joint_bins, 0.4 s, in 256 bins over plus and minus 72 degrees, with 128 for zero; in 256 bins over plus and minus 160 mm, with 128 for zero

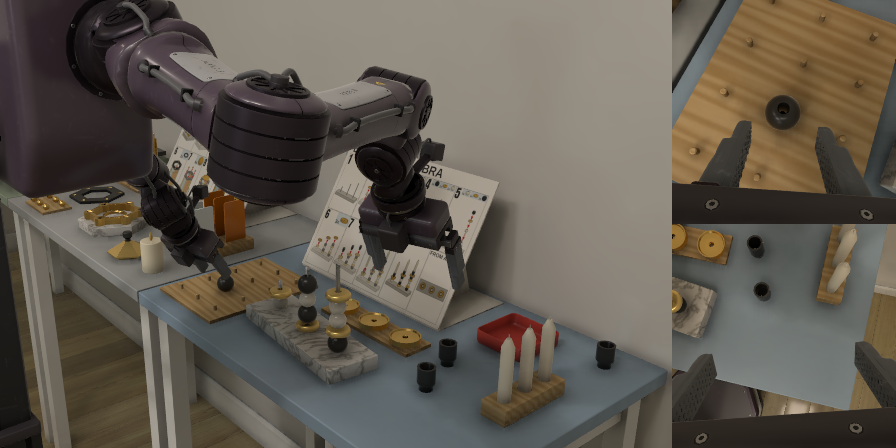R joints 116 104 -125 131 -61 -15 96, 392 -345 270, 41 13 -90, 29 -96 0, 110. L joints 66 54 -126 111 -7 -60 130, 419 247 69, 57 18 -80, 29 -96 0, 50. Torso joints 919. Base. Camera -353 -1063 709, 60 72 -34, 77 -64 0

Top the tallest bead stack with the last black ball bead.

128 128 128 128 128 128 128 255 123 122 130 114 130 136 128 117 128 128 128 128
